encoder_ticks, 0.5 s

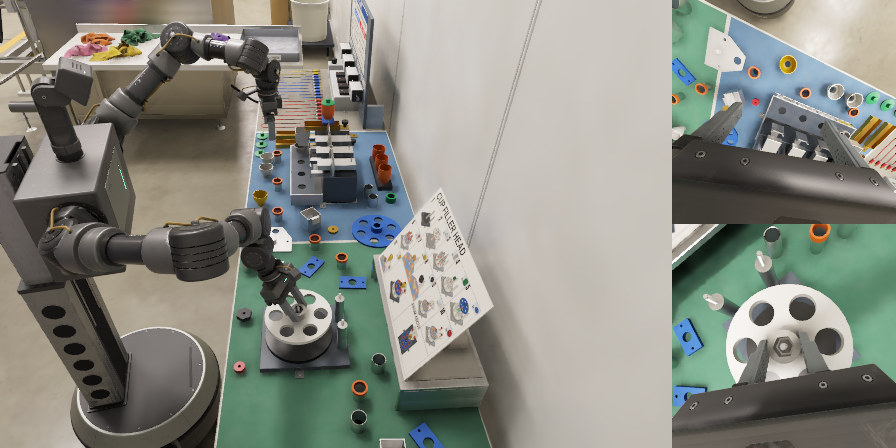R joints 115 37 -127 115 -72 -19 19, 565 -362 923, 41 -29 -86, -57 -82 0, 41. L joints 134 18 -133 74 -78 46 134, 592 280 1123, 0 0 -100, 0 100 0, 110. Torso joints 674. Base. Camera 440 -1135 1869, 21 74 -64, 97 -25 3
3362,2471,598,3353,1228,1831,2265,41,3567,2255,529,2886,1162,2576,3575,110,674,0,0,2048

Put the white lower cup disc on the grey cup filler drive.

3325,2465,581,3342,1256,1795,2266,32,3569,2255,528,2884,1160,2578,3572,110,673,0,0,2048
